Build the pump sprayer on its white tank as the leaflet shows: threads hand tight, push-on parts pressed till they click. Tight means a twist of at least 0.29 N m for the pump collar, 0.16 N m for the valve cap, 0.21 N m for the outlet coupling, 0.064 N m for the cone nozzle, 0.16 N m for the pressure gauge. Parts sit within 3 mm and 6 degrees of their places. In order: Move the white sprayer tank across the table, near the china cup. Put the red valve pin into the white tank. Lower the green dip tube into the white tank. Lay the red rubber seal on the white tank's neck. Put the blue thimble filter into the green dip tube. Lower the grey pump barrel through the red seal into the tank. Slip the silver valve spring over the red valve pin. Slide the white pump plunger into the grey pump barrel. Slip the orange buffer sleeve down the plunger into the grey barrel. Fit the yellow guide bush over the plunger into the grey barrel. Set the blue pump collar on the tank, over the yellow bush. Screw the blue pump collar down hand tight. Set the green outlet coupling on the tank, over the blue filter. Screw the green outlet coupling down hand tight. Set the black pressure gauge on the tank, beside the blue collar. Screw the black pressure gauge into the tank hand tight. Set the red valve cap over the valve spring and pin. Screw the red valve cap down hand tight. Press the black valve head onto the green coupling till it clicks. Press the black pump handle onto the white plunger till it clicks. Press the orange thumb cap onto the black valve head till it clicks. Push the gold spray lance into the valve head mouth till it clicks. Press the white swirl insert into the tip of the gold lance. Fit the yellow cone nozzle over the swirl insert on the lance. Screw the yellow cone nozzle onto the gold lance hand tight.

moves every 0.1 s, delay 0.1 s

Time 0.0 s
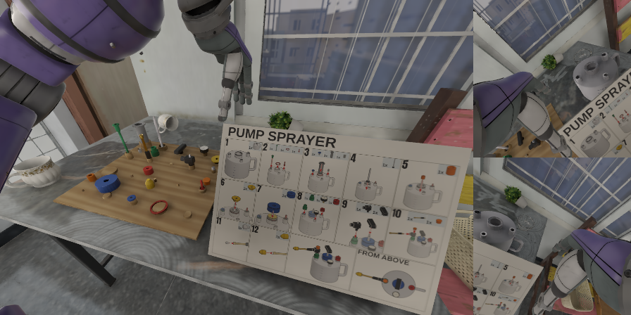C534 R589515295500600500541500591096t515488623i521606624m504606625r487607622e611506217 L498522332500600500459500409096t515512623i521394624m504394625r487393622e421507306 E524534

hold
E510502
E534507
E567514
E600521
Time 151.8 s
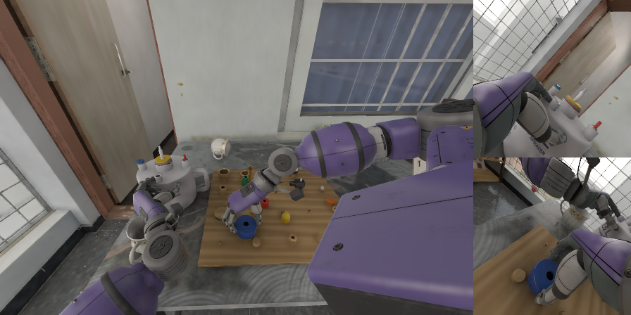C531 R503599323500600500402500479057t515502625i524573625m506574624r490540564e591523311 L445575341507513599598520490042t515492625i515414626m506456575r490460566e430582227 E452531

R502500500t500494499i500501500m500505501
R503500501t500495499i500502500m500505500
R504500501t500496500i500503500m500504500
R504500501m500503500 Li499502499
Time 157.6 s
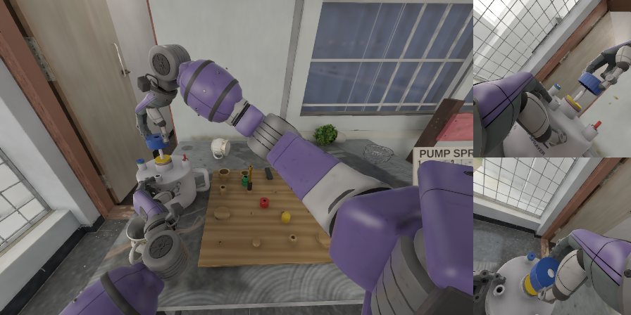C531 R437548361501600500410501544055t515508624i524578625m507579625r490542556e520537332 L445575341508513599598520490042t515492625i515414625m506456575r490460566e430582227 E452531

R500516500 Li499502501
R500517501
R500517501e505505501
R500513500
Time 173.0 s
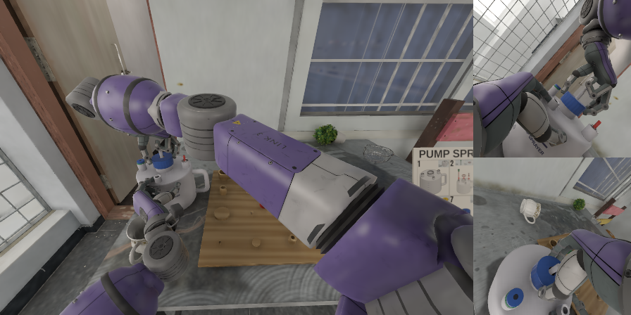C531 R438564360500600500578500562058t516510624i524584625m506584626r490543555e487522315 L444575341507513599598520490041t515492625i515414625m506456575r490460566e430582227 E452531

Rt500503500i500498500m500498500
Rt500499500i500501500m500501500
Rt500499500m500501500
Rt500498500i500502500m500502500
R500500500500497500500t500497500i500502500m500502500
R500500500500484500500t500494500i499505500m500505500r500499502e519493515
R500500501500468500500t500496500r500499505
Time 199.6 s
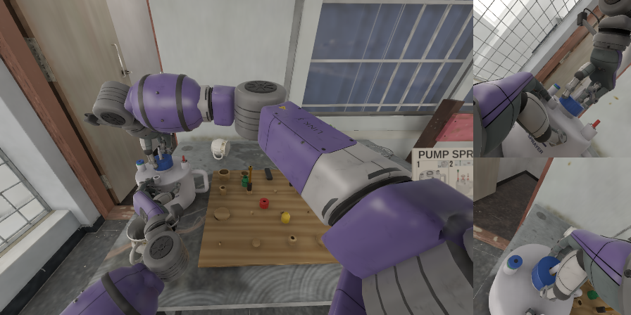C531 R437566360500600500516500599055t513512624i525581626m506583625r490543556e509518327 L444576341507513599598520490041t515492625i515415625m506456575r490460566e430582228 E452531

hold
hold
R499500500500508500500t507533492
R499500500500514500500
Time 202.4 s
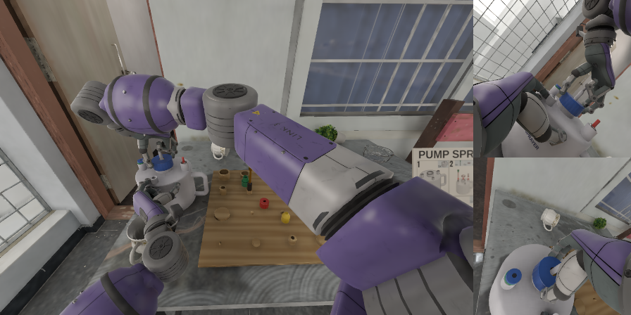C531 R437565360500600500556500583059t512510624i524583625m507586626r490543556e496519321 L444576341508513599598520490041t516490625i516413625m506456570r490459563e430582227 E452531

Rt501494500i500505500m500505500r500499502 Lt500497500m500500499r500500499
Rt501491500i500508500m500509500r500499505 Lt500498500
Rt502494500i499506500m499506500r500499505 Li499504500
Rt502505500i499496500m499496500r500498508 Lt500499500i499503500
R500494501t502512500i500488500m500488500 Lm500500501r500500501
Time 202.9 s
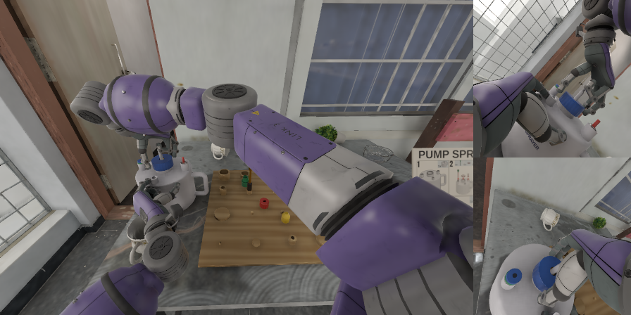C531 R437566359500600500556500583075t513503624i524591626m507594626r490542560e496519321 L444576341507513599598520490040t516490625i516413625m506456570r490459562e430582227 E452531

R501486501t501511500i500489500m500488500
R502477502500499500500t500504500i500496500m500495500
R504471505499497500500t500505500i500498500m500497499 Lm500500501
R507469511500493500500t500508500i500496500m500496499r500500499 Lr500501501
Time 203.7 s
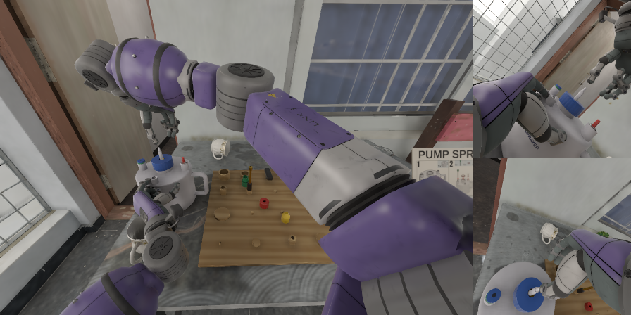C531 R442548366500600500542500591045t515518624i524577625m506578625r490540566e503511323 L444576341508513599598520490041t516490625i516413625m506456571r490460564e430582227 E452531

R520513522500482501500 Lt500499500
R521516520500482501500
R522517519500481500500
R522517517500481500500
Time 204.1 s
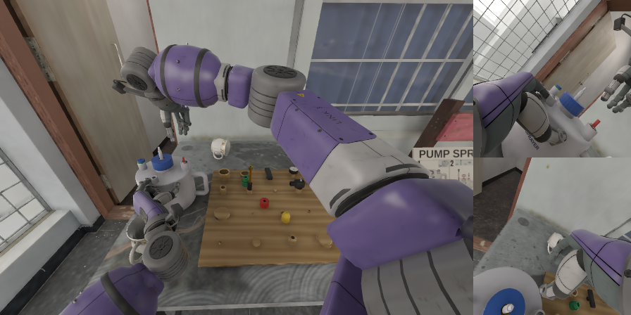C531 R450552375500600500517500599048t515515624i524578626m506579625r490540566e518513329 L444576341508513599598520490041t516490625i516413625m506456571r490460564e430581227 E452531

R523517515500481500500
R523518513500481500500
R524518512500481500500
R524518510499482501500
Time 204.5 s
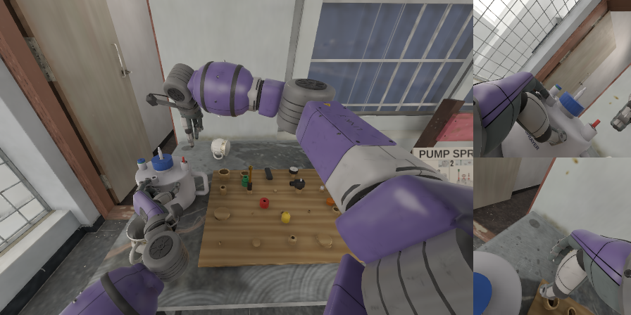C531 R461560383501600500484500599048t515515624i524578626m506579625r490540566e539520333 L444576341508513599598520490041t516490625i516413625m506456571r490460564e430581227 E452531

R525518508499482501500
R525517506500481500500e534509496
R526518504500481500500e533509495
R526517502500481500500e532510494
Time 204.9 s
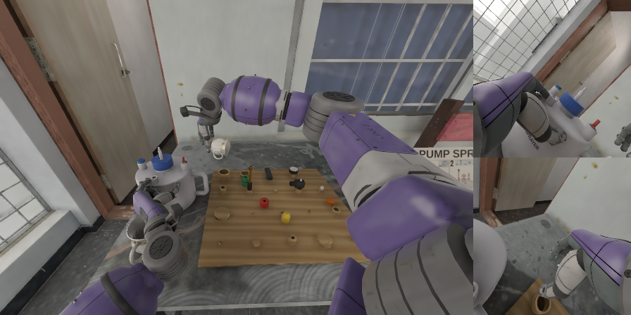C531 R472568386500600500456500590048t515515624i524578626m506579625r490540566e553525332 L444576341508513599598520490041t516490625i516413625m506456571r490460564e430582227 E452531

R527518500499481500500e530510493
R526517498499482500500
R527518496500482500500
R528517495500481500500
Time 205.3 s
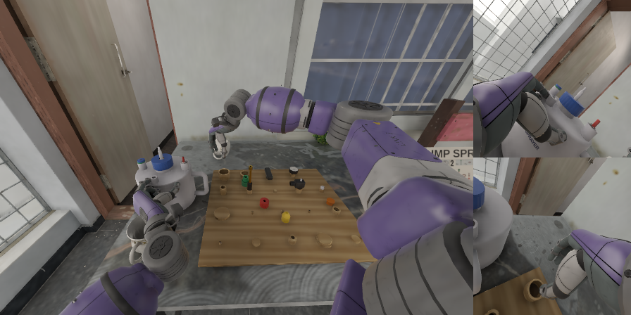C531 R483574385500600500435500576048t515515624i524578626m506579625r490540566e563528329 L444576341508513599598520490041t516490625i516413625m506456571r490460564e430581227 E452531

R528517493499481500500
R528517491499481500500
R529518489500481500500
R528516488500482500500
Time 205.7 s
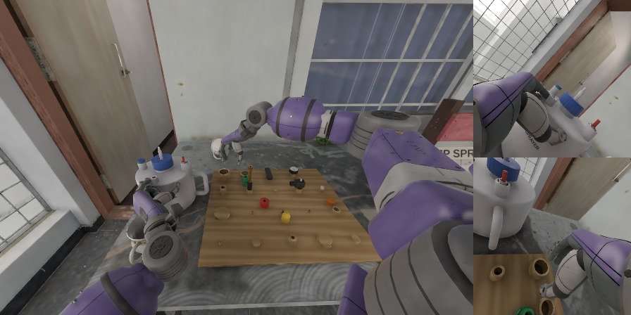C531 R495582382500600500416500555048t515515624i524578626m506579625r490540566e574531325 L445576341508513599598520490041t516490625i516413625m506456571r490460564e430581227 E452531

R524514489499485500500
R517510491499489500500
R512507494500492500500
R507504497
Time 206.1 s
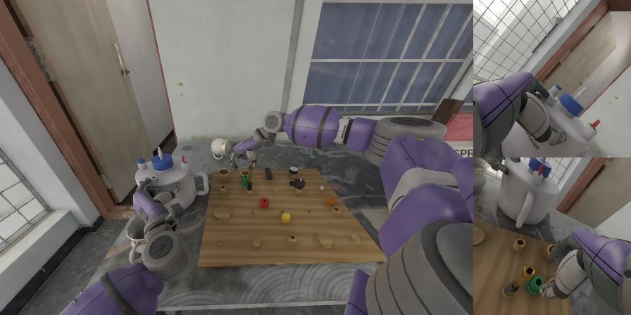C531 R506588377500600500406500533048t515515624i524578626m506579625r490540566e582533320 L444576341508513599598520490041t516490625i516413625m506456571r490460564e430581227 E452531

hold
hold
R500505499t500503500i500497500m500498500
R501511498t500505500i500495500m500495500
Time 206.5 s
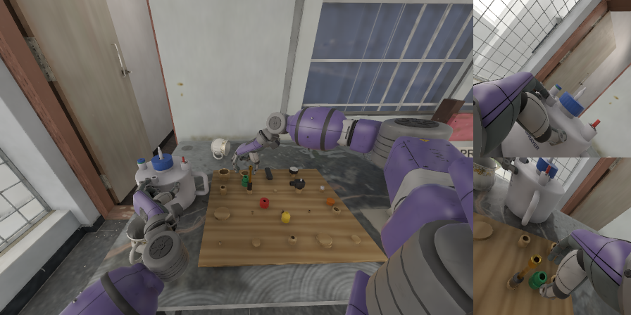C531 R507589377500600500405500531048t515515624i524578626m506579625r490540566e582533319 L445576341507513599598520490041t516490625i516413625m506456571r490460564e430581227 E452531

R501512498t500505500i500495500
R501511499t500504500i500494500m500496500
R500509500500499500500t500504500i500494500m500496500
R500508500t500504500i500494500m500496500
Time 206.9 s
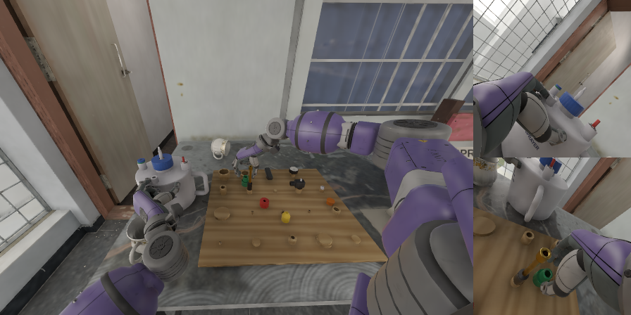C531 R507593376500600500405500531038t515520624i524572626m506574625r490540566e582534319 L445576341507513599598520490041t516490625i516413625m506456571r490460564e430581227 E452531

R500505500500500500500t500504500i500494500m500496500
Rt500504500i500494500m500496500
Rt500504500i500494500m500496500
Rt500505500i500494500m500496500
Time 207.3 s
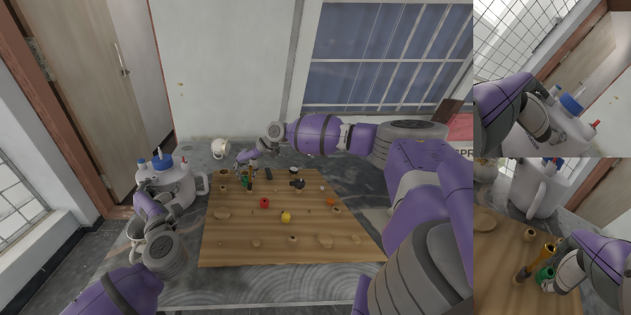C531 R507596376500600500405500531027t515525624i524565626m506569625r490540566e582534320 L445576341507513599598520490041t516490625i516413625m506456571r490460564e430581227 E452531

Rt500505500i500494500m500496500
Rt500505500i500494500m500496501
Rt500500499i500499499m500496500
R500501501t500499500m500495500
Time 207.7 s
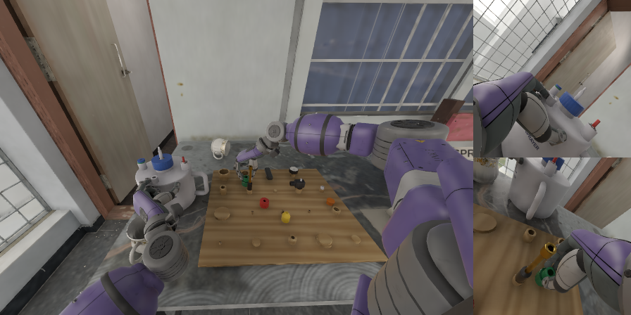C531 R507596376500600500405500531017t515529625i524559626m506563626r490540566e582534319 L445576341507513599598520490041t516490625i516413625m506456571r490460564e430581227 E452531

Rm500494500
Rm500495500
R500499500t500506499i499499500m500499499
R500494500t501512497i499496499m500498498r500501498
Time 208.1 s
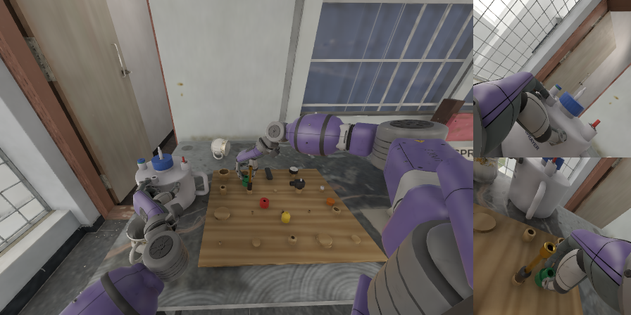C531 R508596376500600500405500531017t515527625i524559625m506559626r490540566e582534320 L445576341507513599598520490041t516490625i516413625m506456571r490460564e430581227 E452531

R500488500t501517495i499494498m500495497r500500497
R499481500t501513496r500500497
R498476501t500511497r500500497
R492476504r500500497
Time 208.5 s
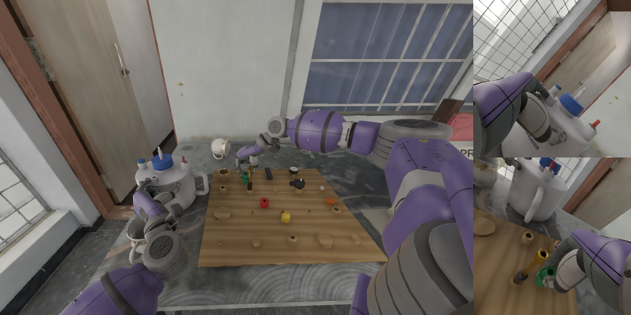C531 R507591376500600500405500530014t515530624i524559625m507560625r490540564e583533319 L445576341507513599598520490041t516490625i516413625m506456571r490460564e430581227 E452531

R485479507r500500497
R474481512
R464482515t501511497r500501497e469492519
R457481515500501500500e463490519
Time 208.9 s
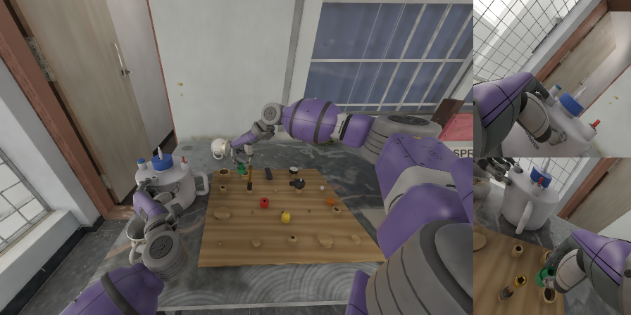C531 R499580380500600500405500530014t515530624i524559625m507560625r490540560e573531325 L444576341507513599598520490041t516490625i516413625m506456571r490460564e430581227 E452531

R455480513t501512497r500501497e461489517
R455480510t502514496i498493498m499493497r500501498
R455479508t501511497i499494498m499494497
R454479503500501500500t501512497r500501499
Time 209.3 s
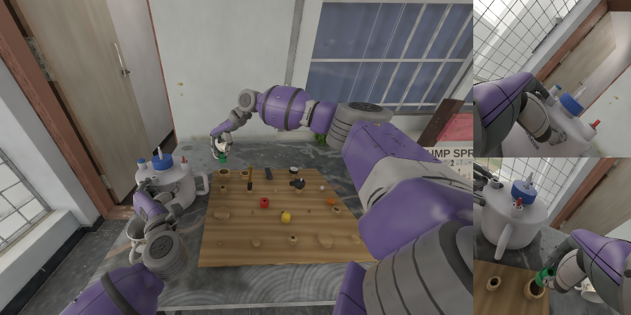C531 R482572385500600499405500531014t515530624i524559625m506560625r490542557e560527330 L445575341507513599598520490041t516490625i516413625m506456571r490460564e430581227 E452531

R455479499t501514496i499493497m500493497
R455478496t501512497i499494498m500494498
R456479492t501511497m500495498
R455478487e465485497
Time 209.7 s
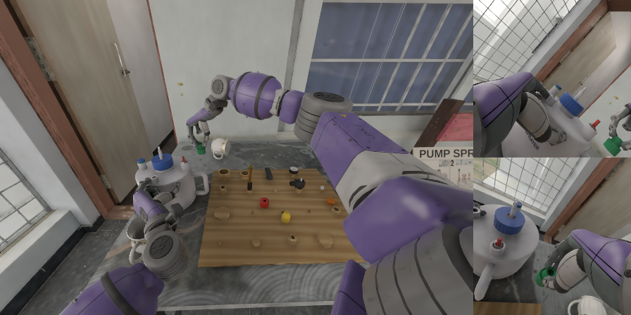C531 R459561384500600499405501532014t515530624i524558625m506559625r490543556e537522333 L445575341507513599598520490041t516490625i516413625m506456571r490460564e430581227 E452531

R456479484501501500500
R459480481
R460482477
R460486472
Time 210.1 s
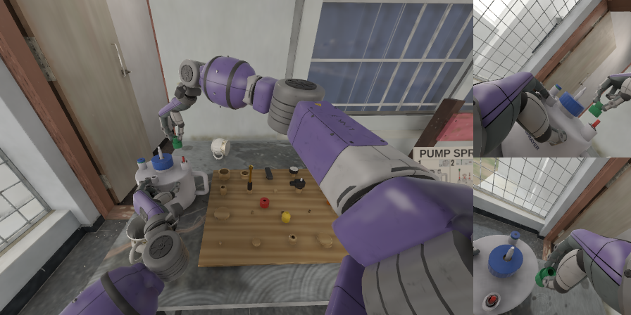C531 R443553378501600500406501533014t515530624i524558625m506559625r490543556e526517332 L445575341507513599598520490041t516490625i516413625m506456571r490460564e430581228 E452531

R462493470500501500500e476492493
R467500471e482492493
R474505475 Li499502500
R482509482500500501500
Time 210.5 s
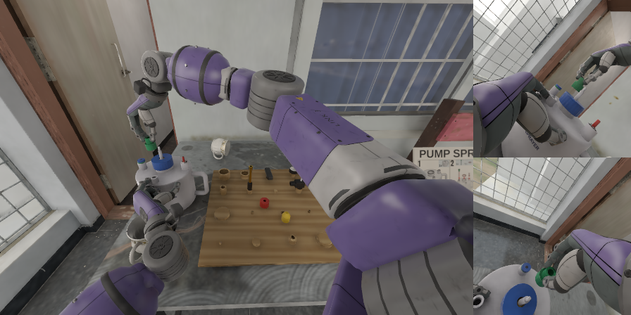C531 R426550365501600500406501534014t515530624i524558625m506560625r490543556e515514328 L445576341507513599598520490041t516490625i516414625m506456571r490460564e430581228 E452531

R489511489
R495507495
Li499503500
hold
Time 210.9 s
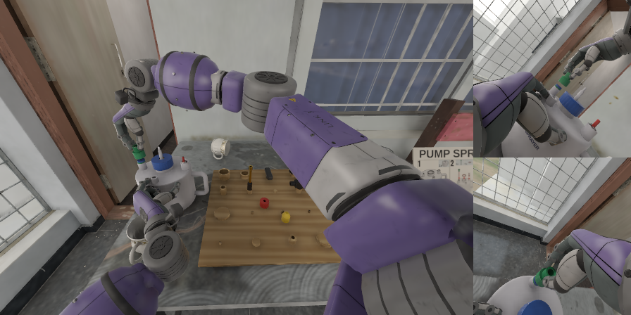C531 R420553359500600500406500534014t515530624i524558625m506559625r490543556e513514328 L445576341507513599598520490041t516490625i516413625m506456571r490460564e430581227 E452531

hold
R501502501499500501500
R501505500499500503500
R501507500499500503500
R501507500
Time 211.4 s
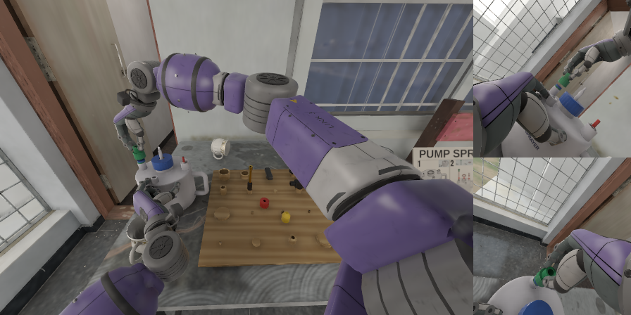C531 R420554359498600499406498534014t515530624i524558625m506559625r490543556e514515329 L445576341508513599598520490041t516490625i516413625m506456571r490460564e430581227 E452531

R499507500
R499506500
R499506500
R500506500 Li499502500
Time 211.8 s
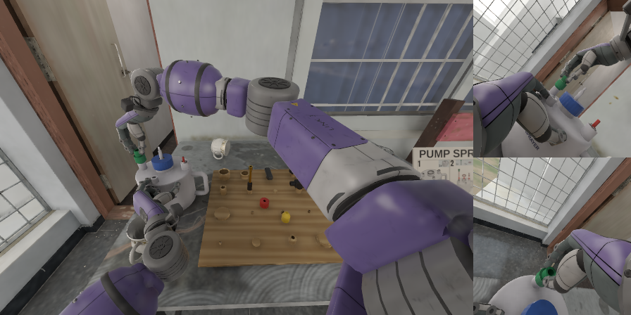C531 R420557359497600498406497534014t515530624i524558625m506559625r490543556e515517329 L445576341507513599598520490041t516490625i516413625m506456571r490460564e430581227 E452531

R500504500
hold
Lt500499500
Lm500500501
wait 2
R500501500500519500500 L500502500
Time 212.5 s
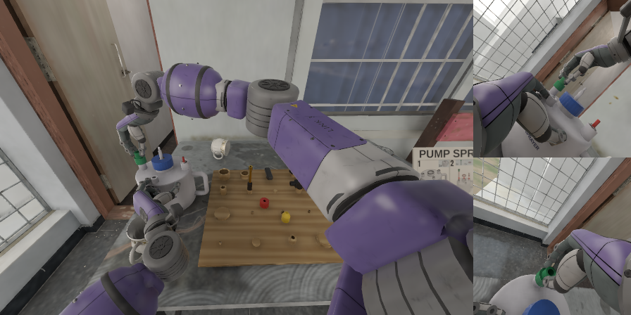C531 R420559359497600498406497534014t515530624i524558625m506560625r490543556e515518329 L445576341508513599598520490041t516490625i516413625m506456572r490460564e430581227 E452531

R500502500500538500500e498480495
R500501500500547500500t502513497i498493498m500493497 L500502500
R500501500500550500500t503515496i498492497m500492496 Li499503500
R499502500500552500500t504516495i498491497m499491496e464486481 Lm500500499
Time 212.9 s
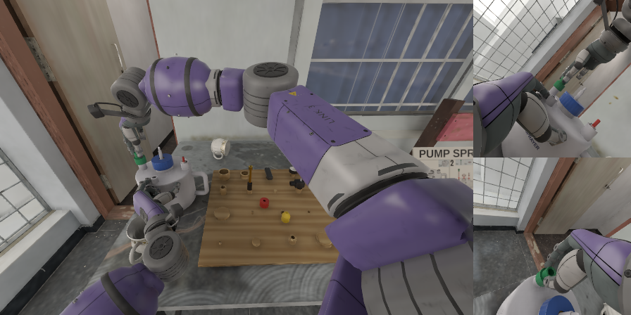C531 R420559359496600500446498584014t514530624i524558625m507560625r490543556e511510326 L445576341507513599598520490041t516490625i516413625m506456572r490460564e430582227 E452531

R499502500500554499500
R499501499500551499500i498492497
R499501499500546499500m500492497
R499501499500536499500
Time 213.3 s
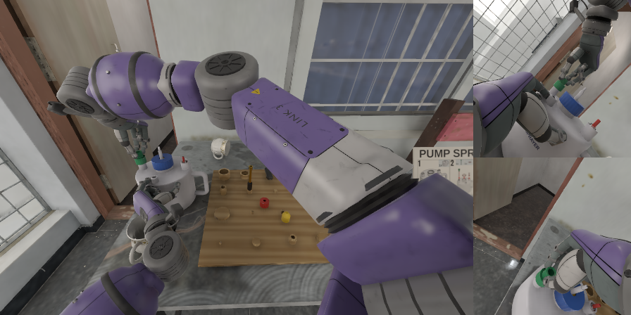C531 R420559359498600502518498598013t514530624i524558625m506559625r490543556e491510315 L445576341507513599598520490041t516490625i516413625m506456571r490460564e430582227 E452531

R499501499500518499500
R500501499500504500500
Rt503513497i499493498m500493497 Lt499499500
Rt503511497i499494498m500494497
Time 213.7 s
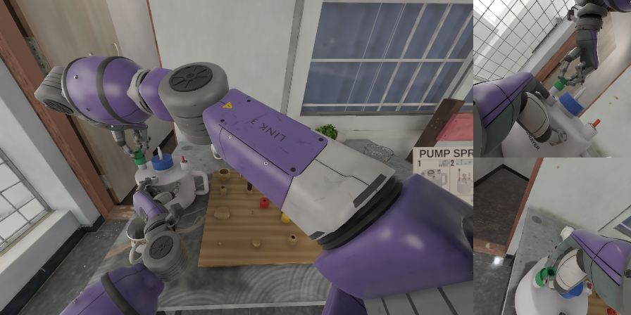C531 R420558359498600503534498594014t515530624i524558625m506559625r490543556e485512311 L445576341507513599598520490041t516490625i516413625m506456571r490460564e430582227 E452531

Rt501506499i499497499m500497499
R499501500500501500500t500501500i499500500m500499500
Rt500499500i500501500m500501500 Li499502500
R500502500500499500500t500499500i500501500m500501500 Lm500500501
R500501500t500498500i500502500m500502500 L500502501t501500500
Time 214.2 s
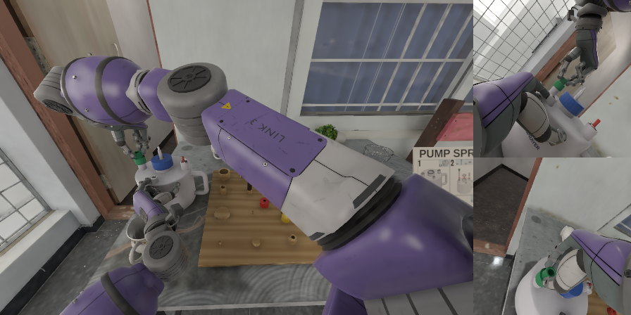C531 R420559359498600503534498594017t515528625i524560625m507561626r490543556e485512310 L445576341507513599598520490041t515490625i516413625m506456571r490460564e430582227 E452531

R500500500500500500500t500498500i500502500m500503500
R499500500500492500500t500495500i500508500m499507500r500499503e509492505
R499501501500474500500t500498500r500498506 Lt499500500
R501500501500459500500i500505500m500504500r500498508
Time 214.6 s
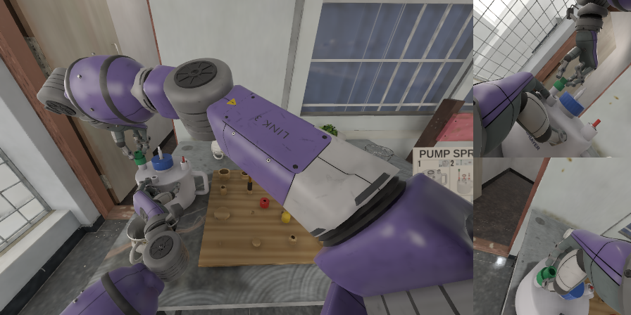C531 R420559359498600503516497599028t515524625i524567625m506567626r490541559e491509315 L445576341507513599598520490041t516491625i517414625m506456572r490460564e430582228 E452531

R501500501499450500500
R500499500499446500500r500500504e548501526 Lt500499500
R500500500500447501500r500500502 Li499503500
R500499500500448501500 Lt500498500m500500499
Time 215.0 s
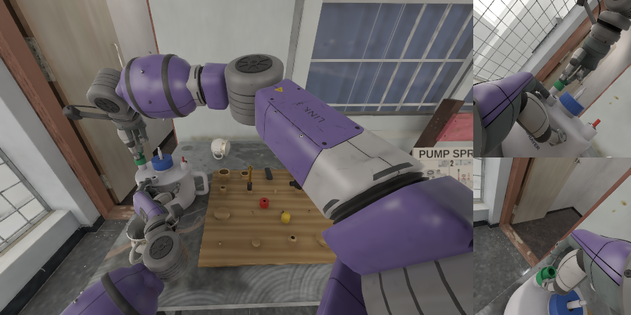C531 R420559359497600501450498587028t515525625i524568625m507569626r490540565e506509324 L444576341507513599598520490041t515491625i517413625m506456572r490460564e430582227 E452531

R500500501499452501500r500500501
R500500502499454501500 Lt500499500r500500499
R500500502500457501500
R500500501500457500500 Lt499500500i498502500
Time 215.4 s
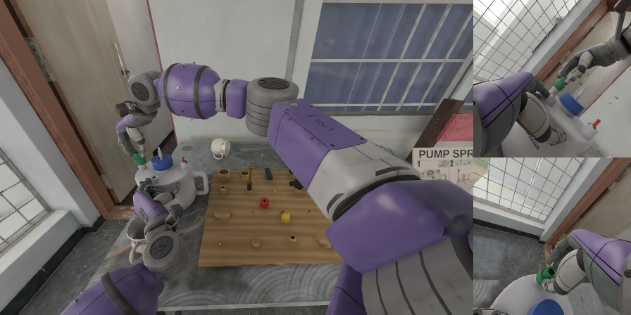C531 R420559359497600498406498533028t515525625i524568625m507569626r490540566e515517329 L444576341507513599598520490041t515490625i517413625m506456571r490460563e430582227 E452531

R500501500499460500500 Lr500500501
R500502500499476501500 Lm500500501
R500502500500492500500
Lt500499500
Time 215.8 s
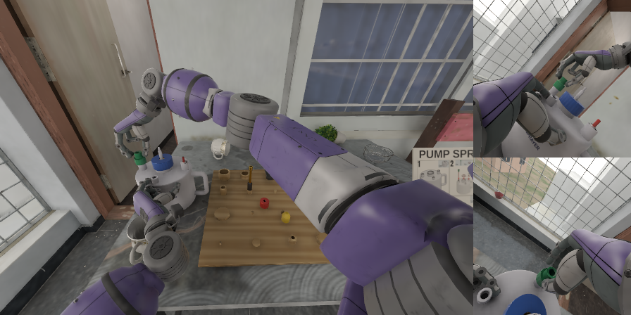C531 R420559359498600496401497488028t515525625i524568625m507569626r490540566e506523327 L445576341507513599598520490041t515491625i516414625m506456572r490460564e430582228 E452531

Li499503500
Rt500504500i500496500m500496500 Lt500498500i499504500m500500499r500500499
R499500501502500499500t500506500i500495500m500494500 Lm500500498
R499499501503500498500i500495500
Rt500502500i500495500m500495500 Lt500499500i498503500
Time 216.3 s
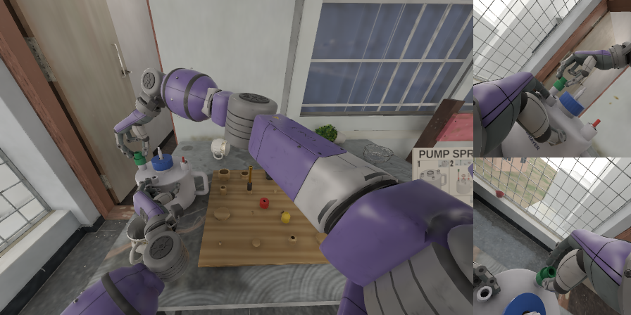C531 R420559359499600498401498488022t515528625i524565626m507565626r490540566e505523326 L444576341507513599598520490041t515490625i516414625m506456571r490460563e430582227 E452531

R500500500501499499500t501504498i500498499m500499499r500500499
Rt501511497i499497499m500497498r500500497 Lm500500501
R499500500500505500500t502516495i499495498m499495497 Lt501500500i499502500r500500501
R499500500500522500500i499494498m499494497r500500497
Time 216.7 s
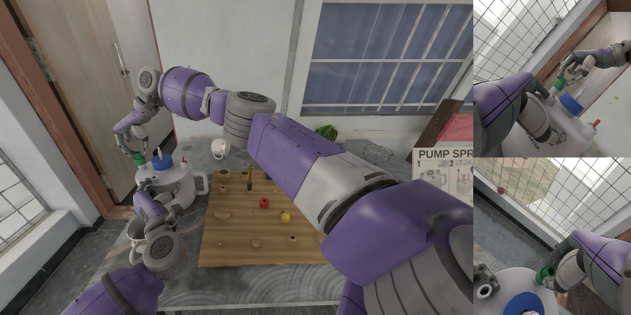C531 R420559359501600500401501487016t515530624i524561625m507562625r490540565e504522326 L444576341507513599598520490041t515490625i516413625m506456570r490460563e430582227 E452531

R500500501501537500500t502516495i499493497m499493497r500500497 Lt499500500m500500501
R500500500500543501500i499493498 Lt499500500
R500499500500545501500r500500497 Lt499502500i498502500m500500503r500500502
R499499500500547500500e495479493
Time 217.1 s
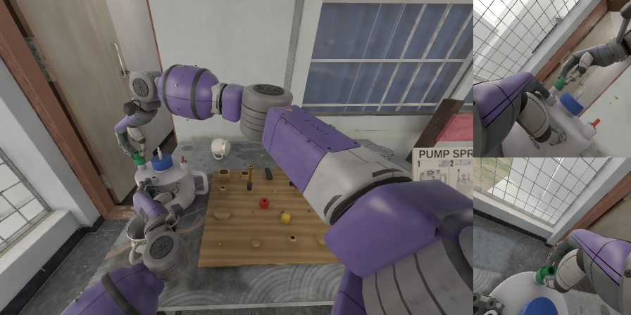C531 R420559359501600500406501533014t515532624i524561624m506561624r490541561e513519329 L444576341507513599598520490041t515490625i517413625m506456572r490460564e430582227 E452531

R499500500500552500500r500501497
R499500500500555500500e469482482 Li497503500
R499500500500555500500
R500500500500553500500r500501498
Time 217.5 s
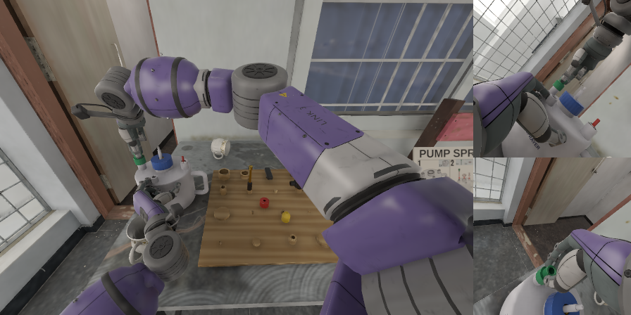C531 R420559359500600499454501589014t514532624i524561625m505561624r490541558e506510324 L444576341507513599598520490042t515492625i516413625m506456574r490460566e430581228 E452531

R500500501500549499500 Li498504500
R500500500500539499500
R500500499500521500500
Li497504500
